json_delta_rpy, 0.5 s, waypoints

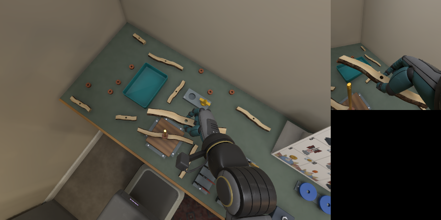R 505 130 317, -12 40 -91, 95 30 1, 8, tips 13 25 104, 13 53 105, 6 37 53. Base. Camera 417 146 729, 19 13 -97, 57 -82 0

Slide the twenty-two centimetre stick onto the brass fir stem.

{"arm": {"position": {"x": -33.6, "y": 20.5, "z": 20.0}, "rotation": {"roll": 0.1, "pitch": 0.0, "yaw": 1.3}, "grip": 0.00, "thumb": {"thumb_x": 1.0, "thumb_y": 9.0, "thumb_z": -2.0}, "index": {"index_x": 2.0, "index_y": -11.0, "index_z": -3.0}, "middle": {"middle_x": 0.0, "middle_y": 0.0, "middle_z": -0.1}}, "base": {"forward": 0.0, "left": -0.2, "turn_left": 0.0}}
